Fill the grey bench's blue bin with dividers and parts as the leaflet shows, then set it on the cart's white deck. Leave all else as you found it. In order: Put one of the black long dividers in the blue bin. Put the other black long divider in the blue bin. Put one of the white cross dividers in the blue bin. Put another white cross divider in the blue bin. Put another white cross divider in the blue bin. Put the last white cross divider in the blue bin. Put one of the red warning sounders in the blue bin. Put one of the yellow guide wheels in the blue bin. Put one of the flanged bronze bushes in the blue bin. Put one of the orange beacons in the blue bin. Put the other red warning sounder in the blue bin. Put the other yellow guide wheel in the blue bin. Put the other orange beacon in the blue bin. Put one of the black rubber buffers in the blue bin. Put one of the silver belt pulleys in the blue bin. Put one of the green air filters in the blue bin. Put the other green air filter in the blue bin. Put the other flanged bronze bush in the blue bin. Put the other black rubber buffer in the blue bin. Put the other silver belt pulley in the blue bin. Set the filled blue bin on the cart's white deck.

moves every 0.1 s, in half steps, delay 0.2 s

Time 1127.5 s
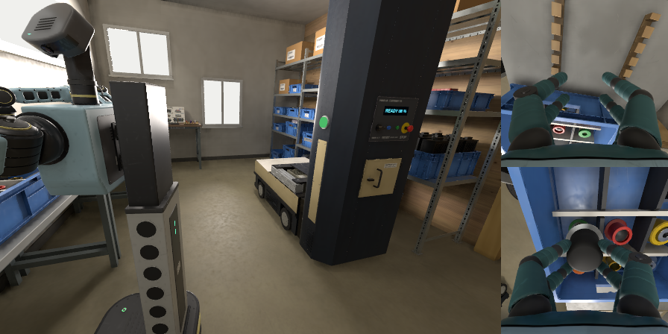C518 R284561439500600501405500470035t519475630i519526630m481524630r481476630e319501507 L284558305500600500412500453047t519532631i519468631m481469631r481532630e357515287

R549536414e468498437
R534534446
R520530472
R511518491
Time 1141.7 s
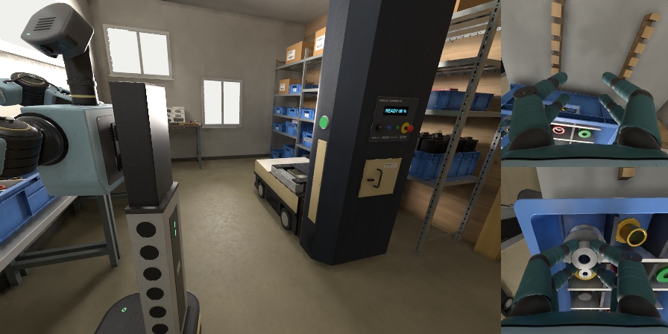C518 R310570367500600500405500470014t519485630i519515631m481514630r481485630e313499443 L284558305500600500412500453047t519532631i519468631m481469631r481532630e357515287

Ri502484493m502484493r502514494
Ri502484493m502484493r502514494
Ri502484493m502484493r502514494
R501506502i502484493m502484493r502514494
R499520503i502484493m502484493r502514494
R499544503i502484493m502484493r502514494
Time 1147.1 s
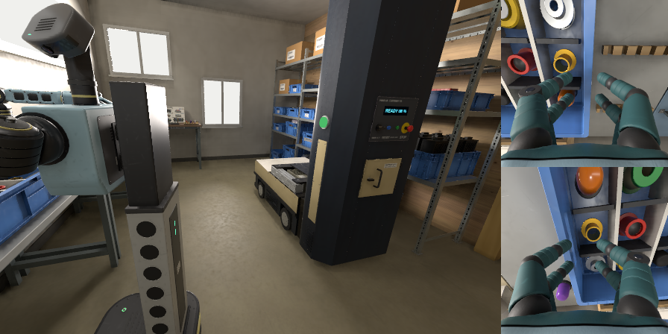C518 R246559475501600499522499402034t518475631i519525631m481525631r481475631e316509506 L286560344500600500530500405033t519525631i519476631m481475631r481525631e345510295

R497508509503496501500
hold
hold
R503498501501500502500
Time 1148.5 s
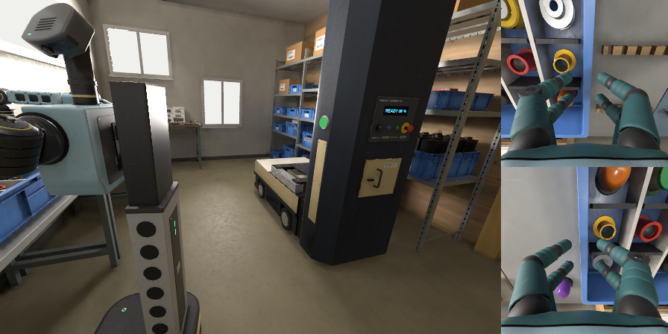C518 R242560481500600500530500405034t518475631i519525631m481525631r481475631e315510505 L286560344500600500530500405033t519525631i519476631m481475631r481525631e345510295

hold
R503500501 L502500499
R504510499 L502512499
R504526499 L502526499
R503548498 L502548499
R503566501 L502566499
R503576501 L503576501e494518499
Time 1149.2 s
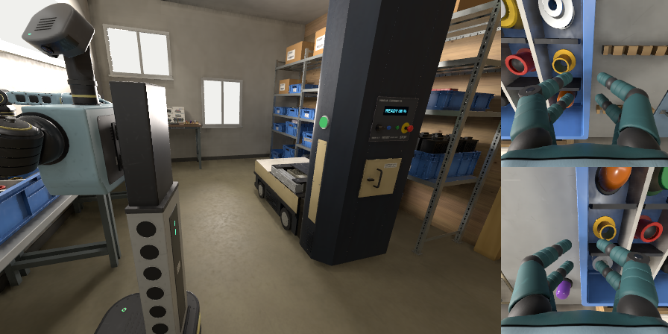C518 R242563481500600500531500405034t518475631i519525631m481525631r481475631e315511506 L286563344500600500530500405033t519525631i519476631m481475631r481525631e345511294

R503572501 L503574501
R503556501 L503556501
R503538501 L503538501
R504520499
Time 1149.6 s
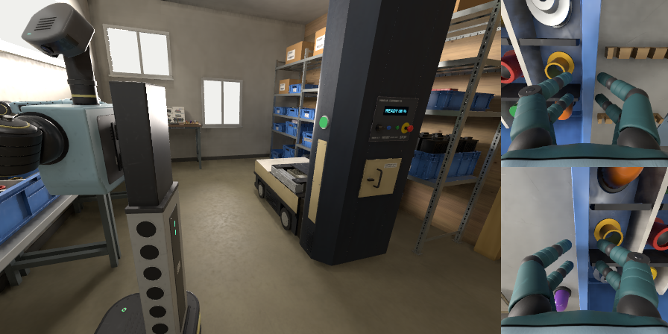C518 R242576481500600500530500405034t518475631i519525631m481525631r481475631e314516507 L286576344500600500530500405033t519525631i519476631m481475631r481525631e344514294

L503508501
hold
hold
L502498499
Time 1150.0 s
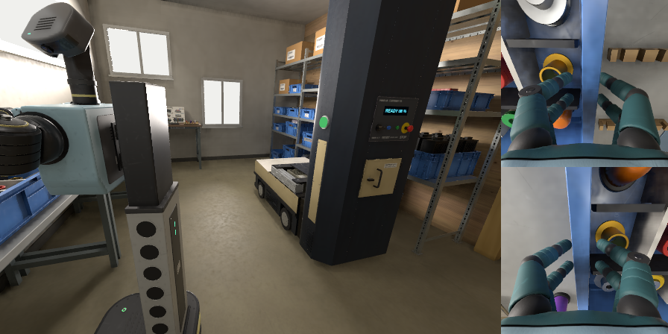C518 R242580481500600500530500405034t518475631i519525631m481525631r481475631e314517507 L286580344500600500530500405033t519525631i519476631m481475631r481525631e344515294

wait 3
L502498499
hold
hold
Lt500490502i500505502m500505502r500495502
Li500512497m500513497
Lt500489501i500512497r500494501
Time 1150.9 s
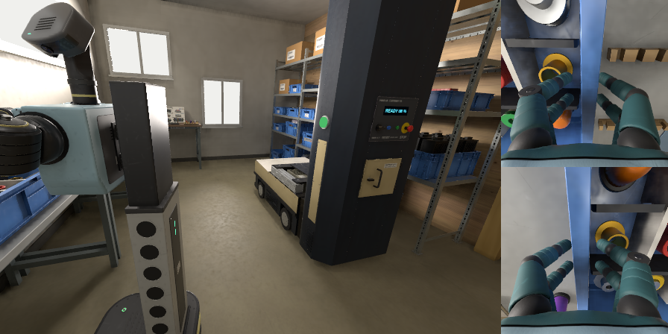C518 R242580481500600500530500405034t518475631i519525631m481525631r481475631e314517507 L286580343500600500530500405032t519524631i519476631m481475632r481525632e344515294

Lt500489498i500512496m500513496r500492499
Li500512496m500512496r500491499
Lt500495499i500512495m500512495r500491499
Li500511495m500512495r500492499
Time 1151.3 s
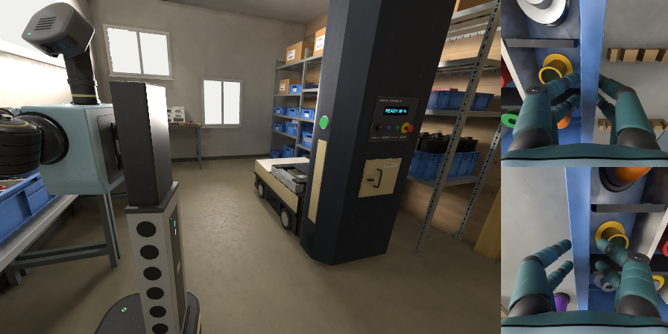C518 R242580481500600500530500405034t518475631i519525631m481525631r481475631e314517507 L286580343500600500530500405007t519511632i519488628m481488629r481518632e344515294

Li500511494m500511494
Li500511494m500511494
Li500511493m500511493r500497499
Li500510493m500509493
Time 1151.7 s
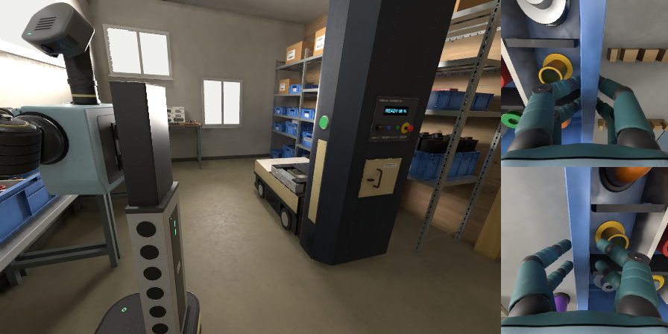C518 R242580481500600500530500405034t518475631i519525631m481525631r481475631e314517507 L286580343500600500530500405000t519510632i519499624m481501623r481511632e344515294

Li500510493
Li500510493m500510493
Rt500508500i500492500m500492500r500507500 Li500510493m500510493
Rt500510502i500488497m500488497r500505502
Rt500510502i500488497m500488497r500505502
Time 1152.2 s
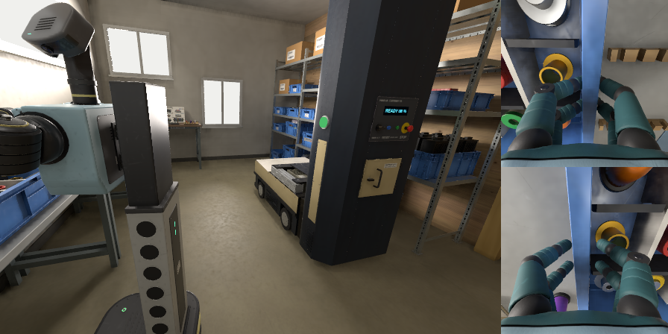C518 R242580481500600500530500405034t518475631i519525631m481525631r481475631e314517507 L286580344500600500530500405000t519511632i519502622m481503622r481512632e344515294

Rt500511500i500488496m500488496r500505501 Lm500509493
Rt500509499i500488496m500488496r500507500
Ri500488495m500488495r500508499
Ri500489494m500489494r500508499
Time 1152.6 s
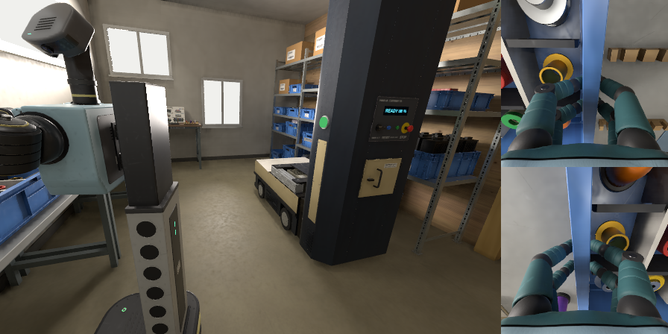C518 R242580481500600500530500405011t518486633i519513629m481513628r481480633e314517507 L286580344500600500530499405000t519511632i519502622m481504622r481513632e344515294

Ri500489494m500489494r500507499
Ri500489493m500489493
Ri500490493m500490493
Ri500490493m500490493
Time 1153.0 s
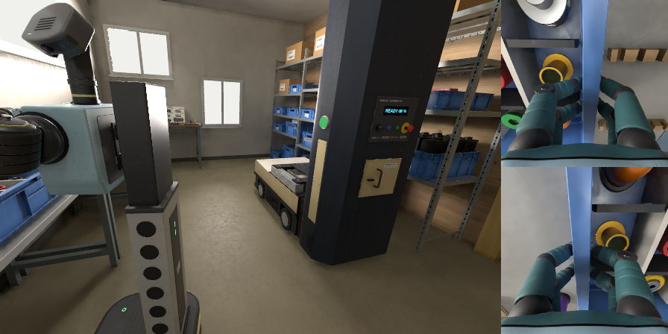C518 R242580481500600500530500405000t518491632i519502624m481501623r481489632e314517507 L286580344500600500530499405000t519511632i519502622m481504622r481513632e344515294

Ri500490493m500490493
Ri500490493m500490493
R501496502i500490493
hold
R502490503i500490493m500491493 L503492498
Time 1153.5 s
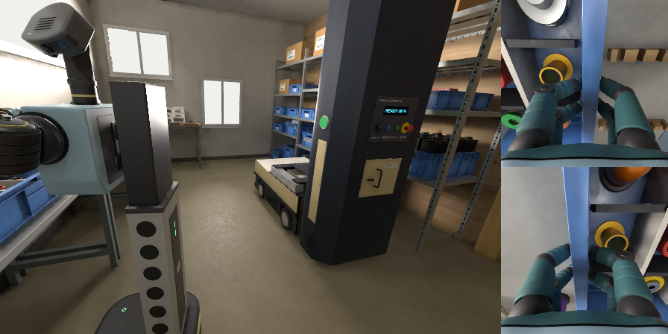C518 R242580481500600500531500405000t518489632i519498622m481497621r481488632e314517507 L286580344500600500530500405000t518511632i519502622m481504622r481513632e344515294

R502482503 L505486497
R502472503 L505474497
R505462504 L506464498i500510493
R505456504 L506458498
R507452503e501478494 L509456499
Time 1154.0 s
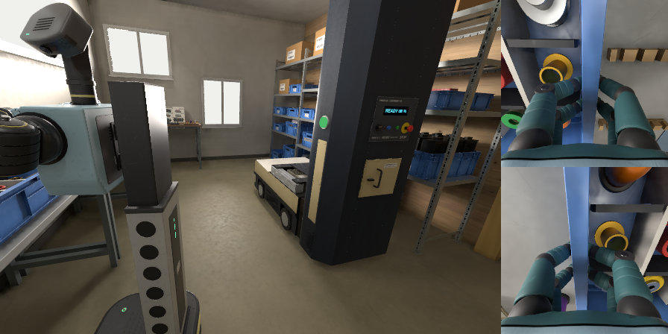C518 R242579481501600501531501405000t518490632i519499623m481499622r481489632e315517507 L286579344501600499530499405000t518511632i519501623m481502623r481512632e344515294

Lt500497499
L512450497t500494498
R507452503 L508456497t500492497
hold
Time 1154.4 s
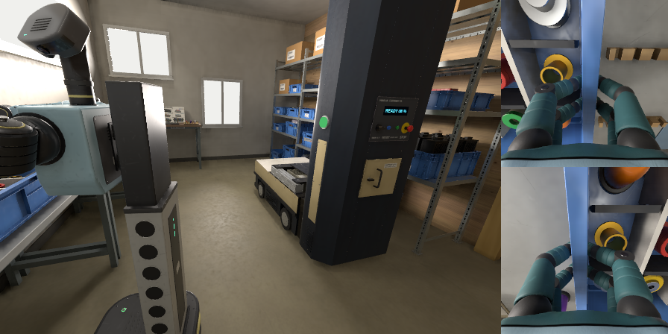C518 R243577481501600501531501405000t518490632i519500624m481499623r481489632e316515508 L286576344501600499530499405000t518510632i519500625m481501624r481512632e345514294

hold
hold
hold
R508464502 L509468496
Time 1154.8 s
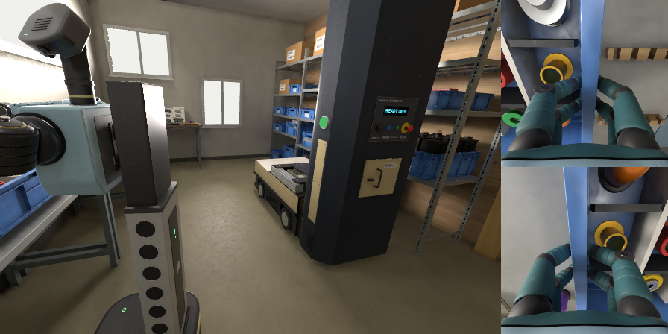C518 R242575481501600501531500405000t518490632i519500624m481500624r481489632e316514508 L286574344501600499530499405000t518509632i519499625m481500625r481511632e345514294

R512454504 L513458498
R518436505 L517440501
R522420507 L523426502
R529408507 L524412500
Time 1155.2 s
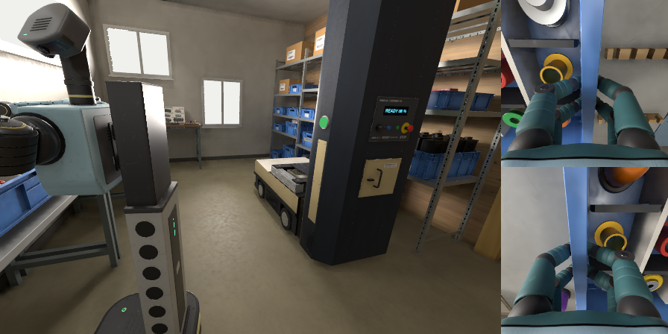C518 R243572481501600501531501405000t518490632i519500624m481500624r481489632e316513509 L287572344501600499530499405000t518509632i519499625m481500625r481511632e346513294

R537402504498504501500 L527406497501502502500
R557406498498508501500 L525410483501506502500
R578414491498514501500 L520418469501512502500
R601428478499518503500t500503498r500504498e548484543 L515434451501516502500e524492489
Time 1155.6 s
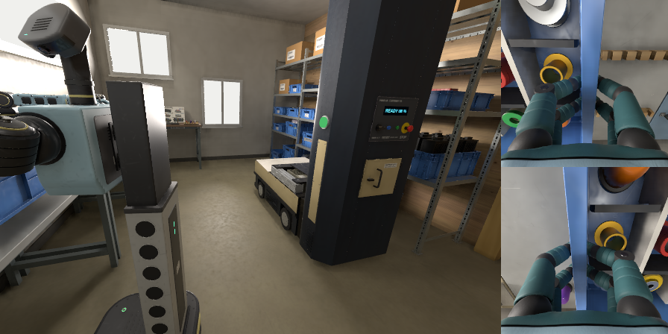C518 R247562482501600501530500404000t518490632i519500624m481500624r481489632e319511511 L290561344501600499529499404000t518509632i519499625m481500625r481511632e347511293

R615440471498522501500t500505497r500505498e551490543 L509444441501520502500e525496488
R616450465498522501500t500507496r500507497e547494538 L506454438501522502500e521502488
R608454466498522501500t500509495r500510496e540496531 L503458443501522502500e519498492
R584460475500518500500t501510495r500511495e528496520 L503464457501516502500e511498495
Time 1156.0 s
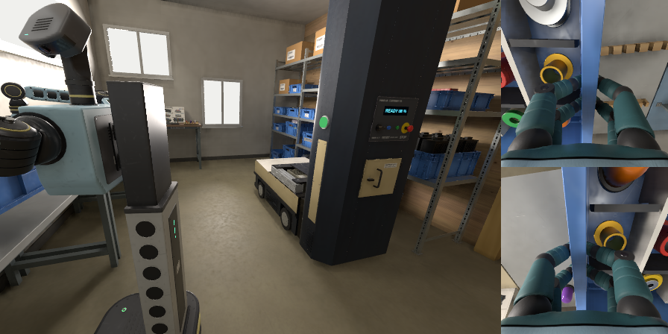C518 R266554477500600501518501402000t518490631i519500624m481500624r481489632e330509521 L291554335501600500517500402000t518509632i519499625m481500625r481511632e353510290

R559466484499512498500t501511495r500512495e517496510 L503468472499510503500e506496498
R534472494e507494503 L504472485499506503500t500499499e500496500
Re502494499 Lt500498498e498496501
R508476502498502501500 Lt500496498
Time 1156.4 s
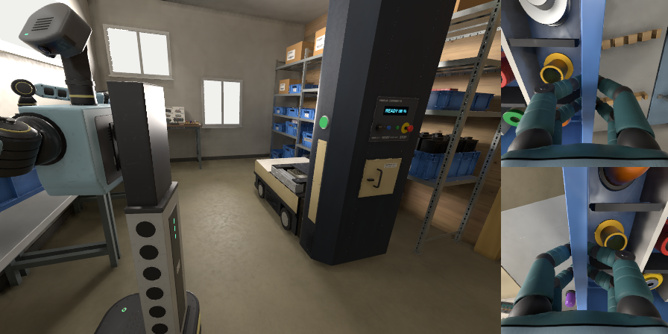C518 R277552473500600501509501400000t519492631i519501624m481501624r481491631e334509524 L291552330501600500509500400000t518509632i519499625m481500625r481511632e355511289

R507474503
Rt499500501r500501500 Lt500497499
Rt498500501r500501499
L506474498
Rr500503498
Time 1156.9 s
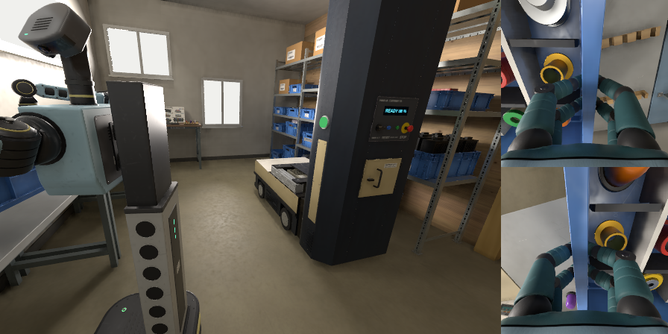C518 R278552473501600501509501400000t519491632i519501624m481502624r481491632e334509524 L290552329501600500508500400000t518510632i519499625m481500625r481511632e355511289

Rt500502499r500502499 B499496497
Rt501502499 B497488493
B494479487
B492471482
Lt500495499 B490464477
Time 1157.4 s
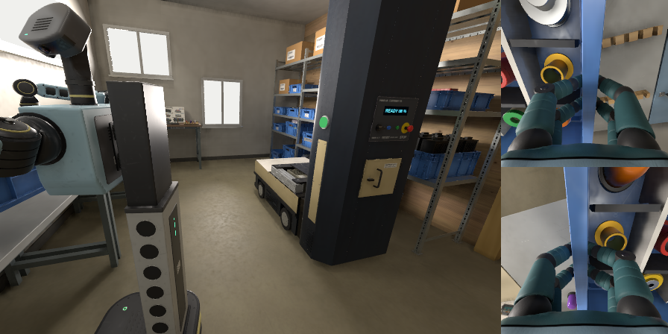C518 R279551476501600501507501400000t518490632i519502625m481502624r481490632e337509530 L290552333501600500507500400000t518511632i519499625m481500625r481511632e353511295

Lt500493498 B488457473
Lt500491497 B486451469
Lt500490496 B484446465
Lt500488494 B483441462
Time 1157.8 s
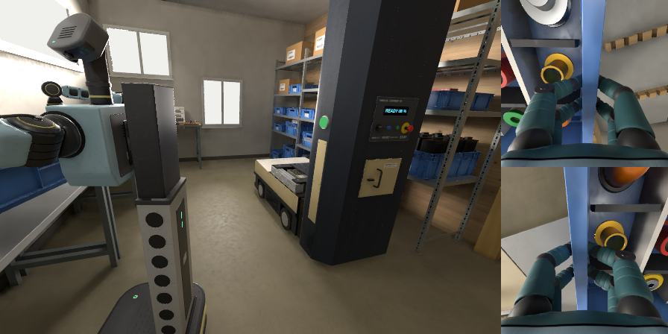C518 R288552503501600501500501400000t518490632i519502625m481502625r481490632e351509553 L288552359501600500500500400000t518510632i519499625m481500625r481511632e348511317

Lt500488493 B482437460
B481435459
B480433458
Lt500499500 B480433457
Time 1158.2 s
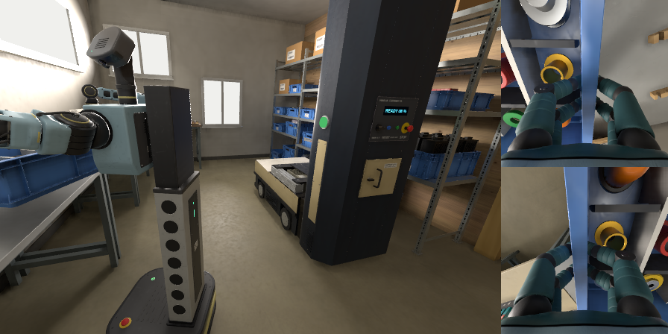C518 R302552536501600501490501401000t518490632i519502625m481502624r481490632e368509576 L288552393501600500489500401000t518509631i519499625m481499625r481511632e344511342

B480434458
Lt500498500 B481436459
Lt500495499 B482438461
Rt500504498 Lt500493498 B483442463
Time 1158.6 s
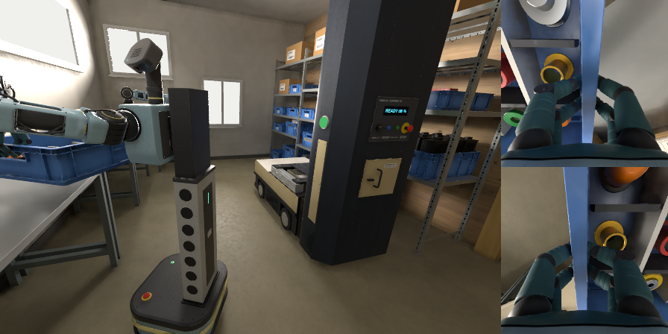C518 R326552577501600500477501403000t518490632i519502625m481502624r481490632e396509608 L293552437501600499477500403000t518510632i519499625m481499625r481511632e342511378

Rt500506497 Lt500491497 B485447466
Rt500507496 B487453470
Rt501508496 B489460474
Rt501509495 Lt500499498 B491467479
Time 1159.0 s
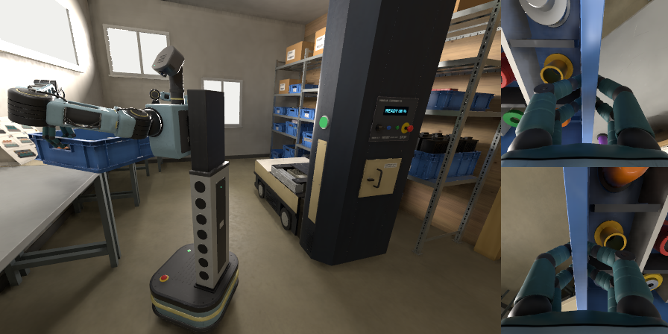C518 R351552610501600500466500406000t518490632i519502625m481502624r481490632e424509633 L303552475501600499466499406000t518509632i519498625m481499625r481511632e344511411

Rt501510496 Lt500498497 B493474484
Lt500497496 B495482489
Lt500495496 B497490494
Lt500493496
